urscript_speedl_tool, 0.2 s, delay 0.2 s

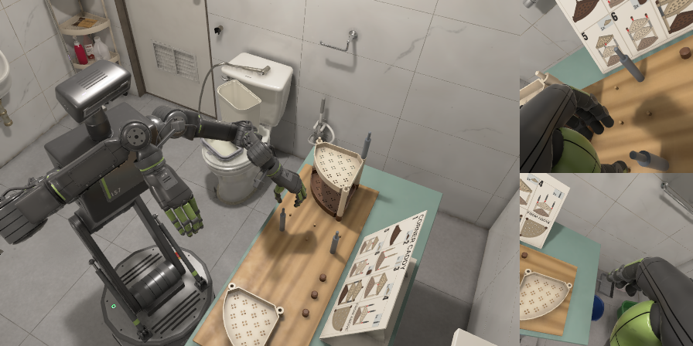R -184 846 623, 0 100 0, 72 0 -70, 96, tips 15 -12 123, 21 106 124, 4 106 125, -13 107 122, -28 104 102. L 101 1171 908, 0 100 1, -98 0 21, 41, tips 15 -19 125, 21 -75 125, 4 -75 125, -12 -75 122, -28 -77 109. Base. Camera 1338, 0 75 66, 100 0 0

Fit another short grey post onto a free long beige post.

speedl(in_tool([0.000, 0.000, 0.000, 0.00, 0.00, 0.00]), a=5) # right
rq_move(0) # right
set_thumb([0.000, 0.000, 0.000]) # right
set_index([0.000, 0.000, 0.000]) # right
set_middle([0.000, 0.000, 0.000]) # right
set_ring([0.000, 0.000, 0.000]) # right
set_little([0.000, 0.000, 0.000]) # right
speedl(in_tool([0.002, 0.004, 0.001, 0.00, 0.00, 0.00]), a=5) # left
rq_move(148) # left
set_thumb([0.000, 0.000, 0.000]) # left
set_index([0.000, 0.000, 0.000]) # left
set_middle([0.000, 0.000, 0.000]) # left
set_ring([0.000, 0.000, 0.000]) # left
set_little([0.000, 0.000, 0.000]) # left
set_base([0.000, 0.000, 0.00])
